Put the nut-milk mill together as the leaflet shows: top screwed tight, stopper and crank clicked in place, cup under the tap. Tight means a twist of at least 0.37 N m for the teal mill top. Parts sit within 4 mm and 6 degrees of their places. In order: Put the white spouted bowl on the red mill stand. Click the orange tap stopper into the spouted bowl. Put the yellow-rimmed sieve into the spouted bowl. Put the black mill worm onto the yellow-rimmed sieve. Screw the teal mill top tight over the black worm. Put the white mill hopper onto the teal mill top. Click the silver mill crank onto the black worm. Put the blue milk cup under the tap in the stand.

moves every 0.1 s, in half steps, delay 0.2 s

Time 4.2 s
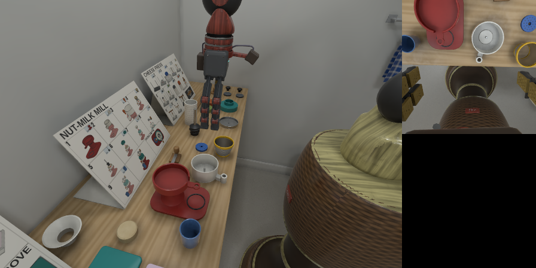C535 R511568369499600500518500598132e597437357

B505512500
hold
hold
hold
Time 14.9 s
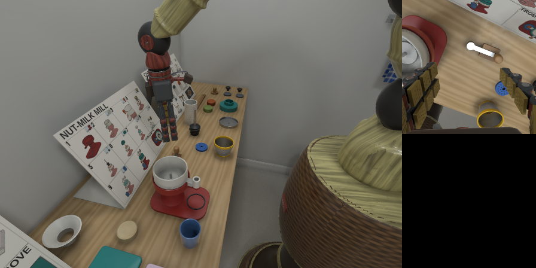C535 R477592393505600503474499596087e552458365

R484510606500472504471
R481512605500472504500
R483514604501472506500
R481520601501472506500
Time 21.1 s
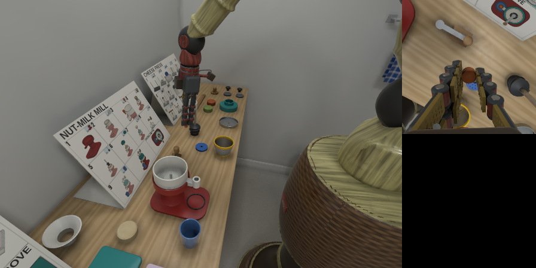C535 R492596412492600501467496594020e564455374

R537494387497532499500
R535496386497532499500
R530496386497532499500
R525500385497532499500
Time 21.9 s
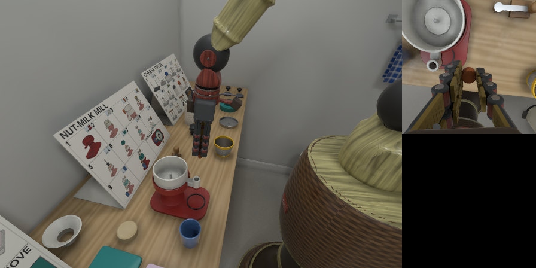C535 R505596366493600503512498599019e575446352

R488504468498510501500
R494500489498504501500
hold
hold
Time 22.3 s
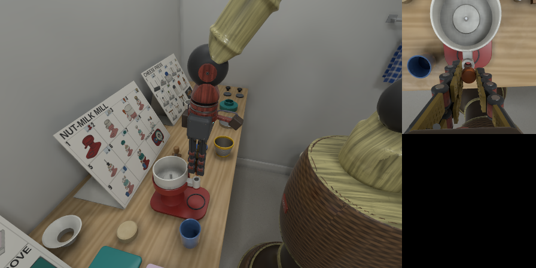C535 R503598351494600503525499597019e573447346

hold
hold
R500500504
hold
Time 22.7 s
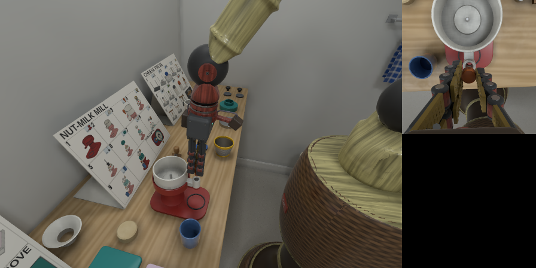C535 R503598351494600502525500597019e573447346

hold
hold
hold
R503502501
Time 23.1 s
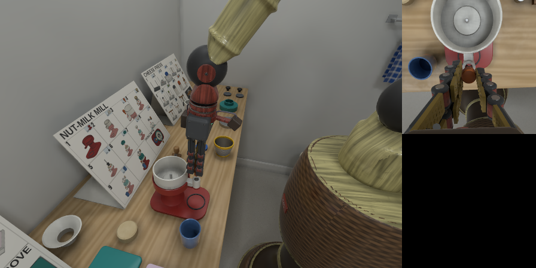C535 R502598352494600502525500597019e572447346

R503508501
R503518501
R503522501
R505524502
R504522503
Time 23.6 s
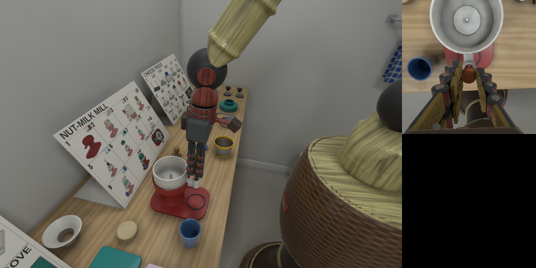C535 R502600352494600502525500597019e571448346

R503522501
R503522501
R503520501
R504520503
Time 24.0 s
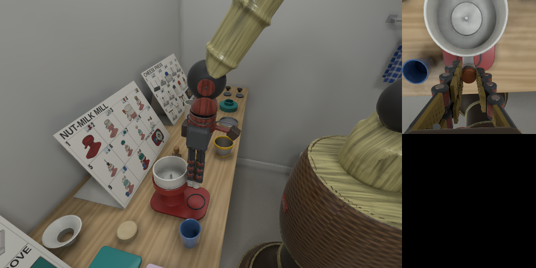C535 R503605352494600502525500597019e567450347

R504520503
R504518503
R504504503
R504490503
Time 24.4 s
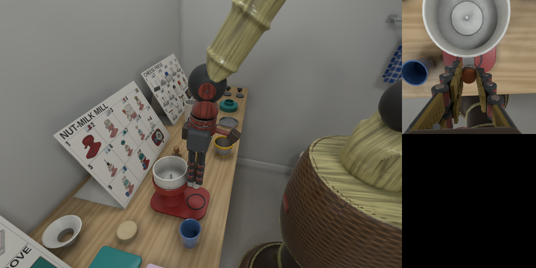C535 R503607352493600502525500597019e566451347

R504486503
hold
hold
hold
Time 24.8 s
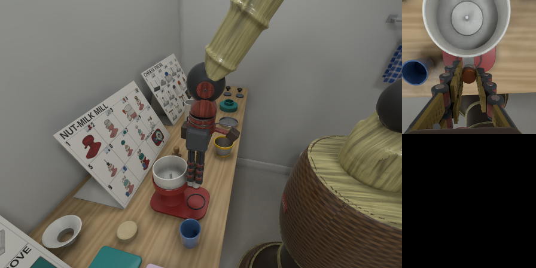C535 R502606352494600502525500597019e567451347

hold
R501496502
R501498502
R501502502
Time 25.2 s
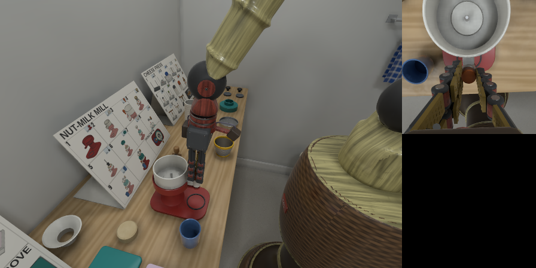C535 R503605352494600502525500597019e567450347

R503504501500500500515
hold
R503498501
hold
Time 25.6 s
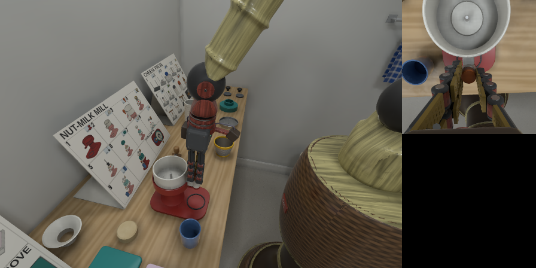C535 R503606352494600502525500597019e566451347

hold
hold
hold
hold
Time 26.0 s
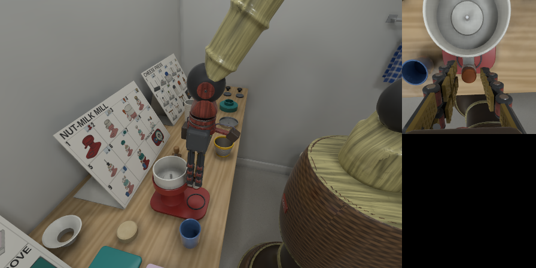C535 R503606352494600502525500597035e566451347

hold
hold
hold
R504498503
Re488494502
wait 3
R504472503
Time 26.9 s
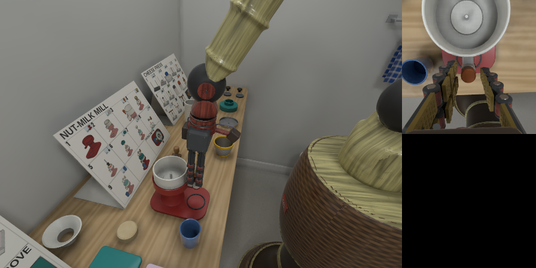C535 R503606352494600502525500597035e566450347

R507448510500500500508
R522442541
R540460576499500498534
R550486598498500496500
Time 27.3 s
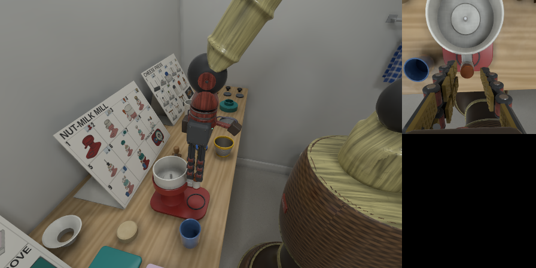C535 R503600353494600502525500597035e570448347

R551508604498500496540
R553528603500500496540
R552534602500500496540
R553538599501500497540
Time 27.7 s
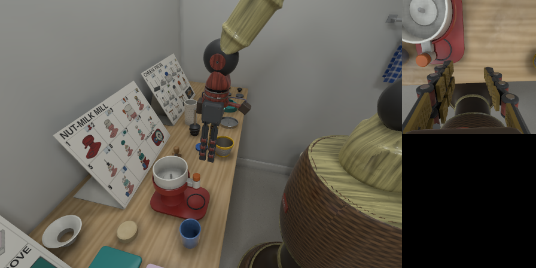C535 R513599372495600500525501597050e576445354

R551538600501500497540
R553538599503500496532e481524562
R551538600503500496500e481526567
R550540598503500496500e486530567
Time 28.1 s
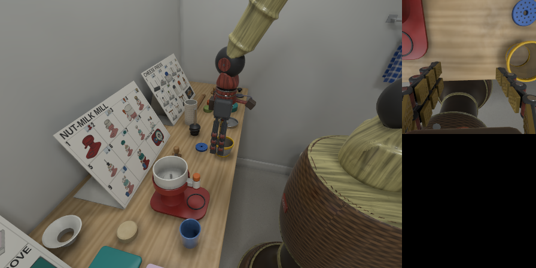C535 R523607392497600499525502597085e575449365

R550538594e490534566
R541530578503500496500e493528556
R530520556e493522542
R516512530e494516523
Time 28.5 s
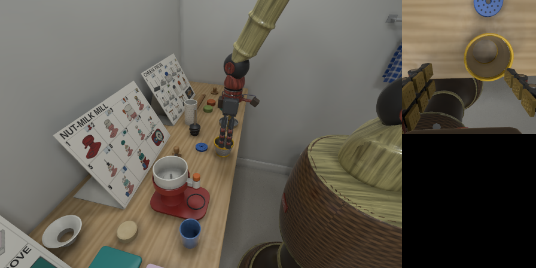C535 R533615412499600499525501597104e573454378

Re494508510
hold
hold
hold
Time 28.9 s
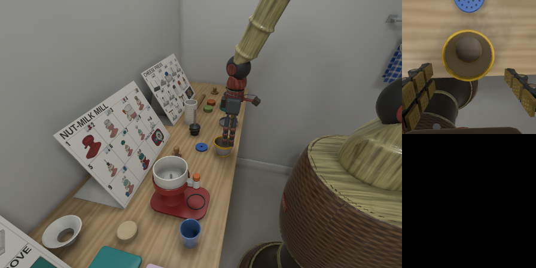C535 R535617418500600500525500597104e573456384

hold
R501496497
hold
hold
hold
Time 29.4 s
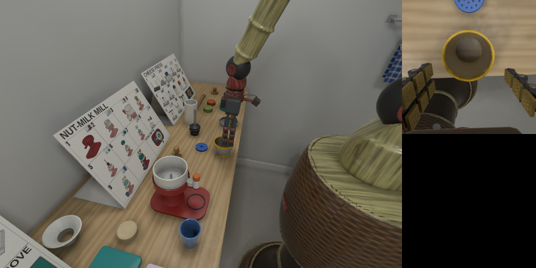C535 R535617418500600500525500597104e573456384

R491504500
R484514504
R478524505
R480528506500500500488
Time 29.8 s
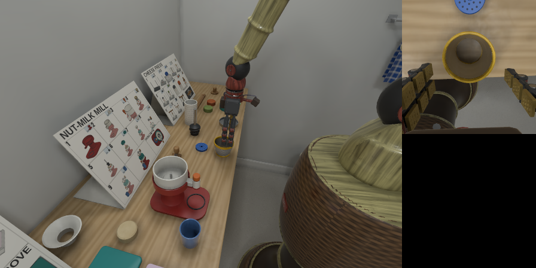C535 R534618418500600500525500597104e573457384

R489526501
R497520499500500500469
R503510496
R502502499501500502500
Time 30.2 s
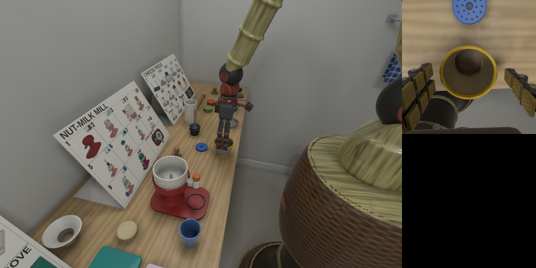C535 R531624419501600500525500597104e568461387

R502498499
hold
hold
hold
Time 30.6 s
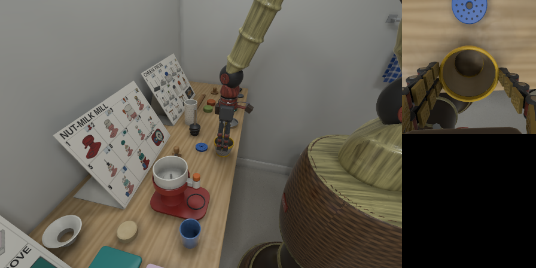C535 R531625419500600500525500597085e567463388

hold
hold
R500476496
R498454492
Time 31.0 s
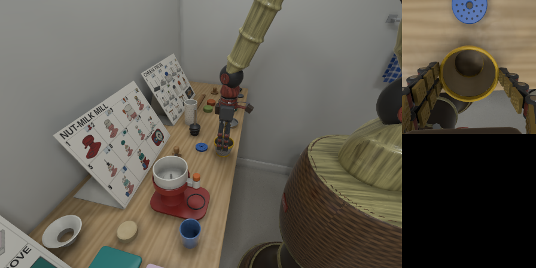C535 R531625419500600500525500597084e567463388

R485430476
R473420458
R456418444
R453424437
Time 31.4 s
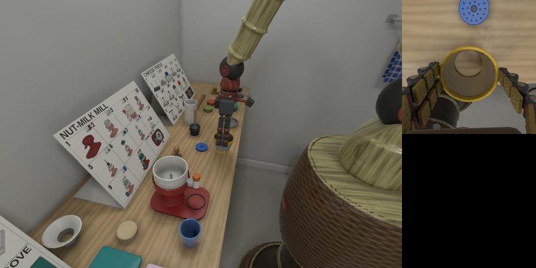C535 R529616416500600500525500597084e570458384

R448432432
R448434432
R447436431
R446436429
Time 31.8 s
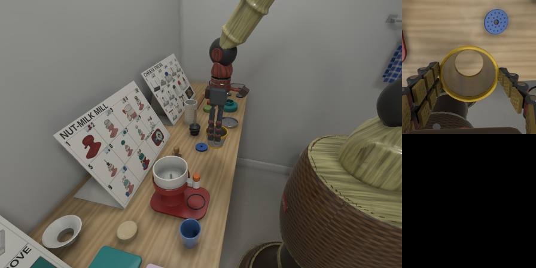C535 R519601403500600501525499597084e573450371

R445440427
R443444426
R442450425
R441454423498498501500
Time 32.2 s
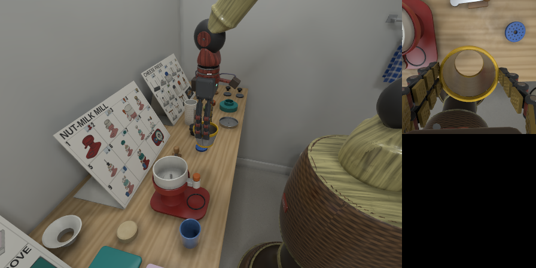C535 R508589389500600501525499597084e575445362

R439464419
R438478418
R436496418
R441510423
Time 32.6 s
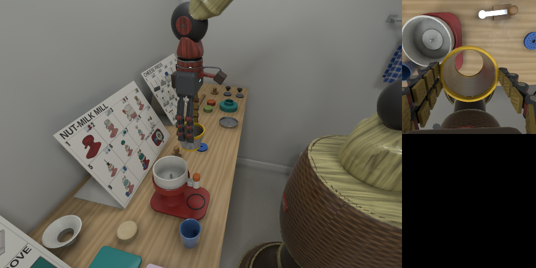C535 R497582375500600501524499597084e574444355

R453518437
R468516456
R484508479
hold
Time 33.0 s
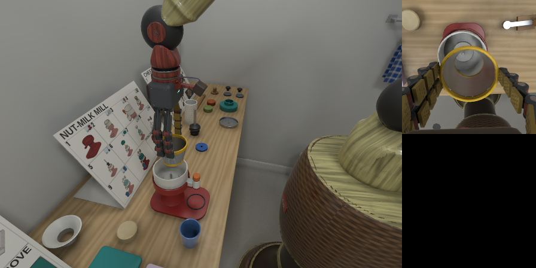C535 R484583358501600500524499597084e565447350

hold
R504498503500500500500
hold
hold
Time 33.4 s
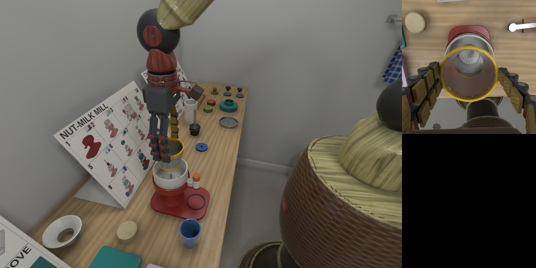C535 R483584357500600500524500597084e564448349

R503502501
R505510502
R505532502
R504550500
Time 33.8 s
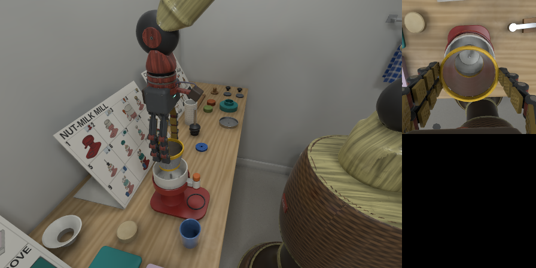C535 R482585356500600500524500597084e563448349

R503564501
R501562502
R504544503
R503520501
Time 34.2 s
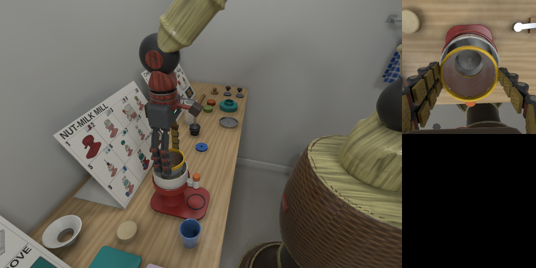C535 R483596356501600500524500597084e558452349

hold
R505500502
hold
hold
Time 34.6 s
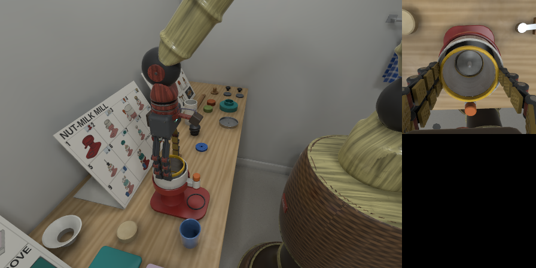C535 R483601356500600500524500597084e555455350

R503498501500500500515
hold
hold
hold
hold
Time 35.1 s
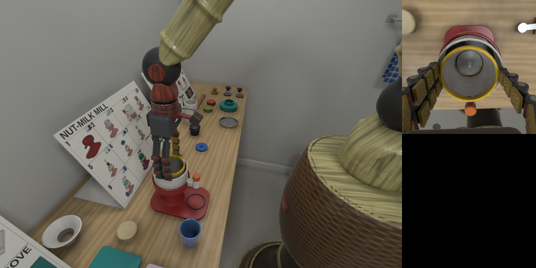C535 R483601356500600500524500597084e555455350

hold
hold
hold
hold
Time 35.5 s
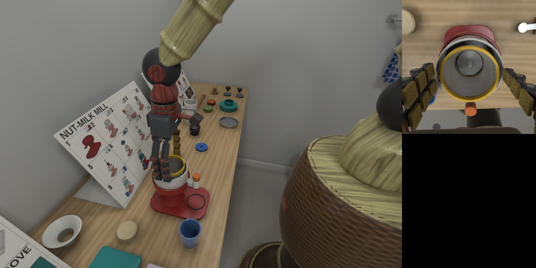C535 R483601356500600500524500597099e555455350

hold
R502496504
R503496505
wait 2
R503496501
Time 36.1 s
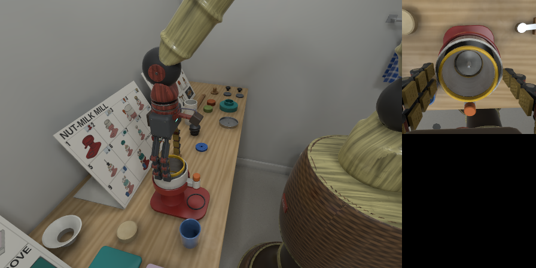C535 R483601357500600500524500597100e555455350

R503492501
R505474504
R505452513500500500497
R510438544
R519442578500500500478
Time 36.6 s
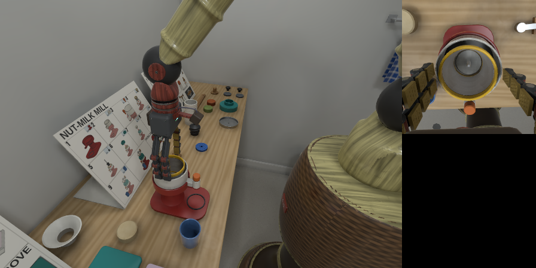C535 R483600357500600500524500597100e556454350

R523460603
R525480611499500498460
R526494613
R525502611502500499460
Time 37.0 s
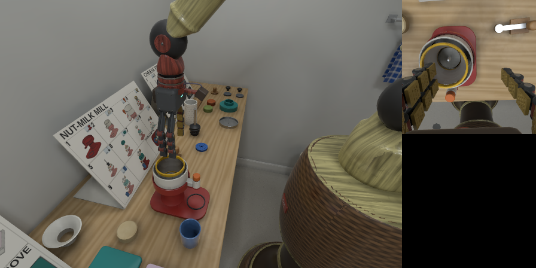C535 R486589370499600500524500597092e563449355

R525506611502500499463
R526508613502500499466
R526508613
R524508614
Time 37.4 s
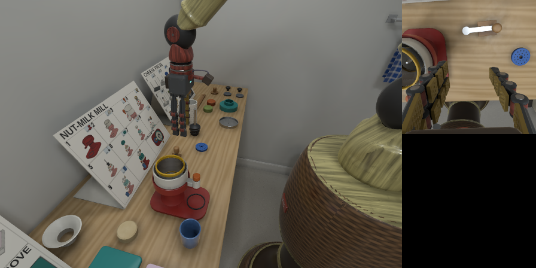C535 R490589393500600499524501597057e564451365

R525510611
R525510611
R527510610
R525510611
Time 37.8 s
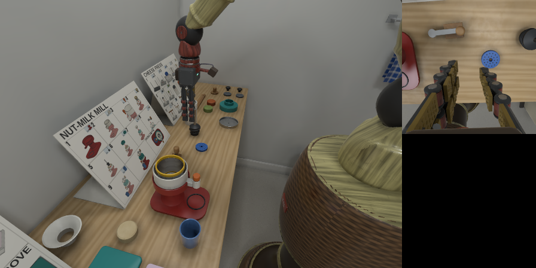C535 R495591416500600499524501597032e564454376

R524510609
R524510605
R521508586
R515504562
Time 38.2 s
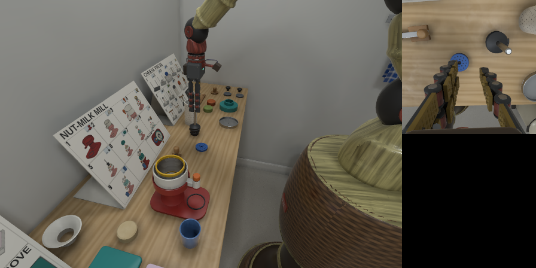C535 R500594439500600499524501597032e564459388

R509500529
hold
hold
hold
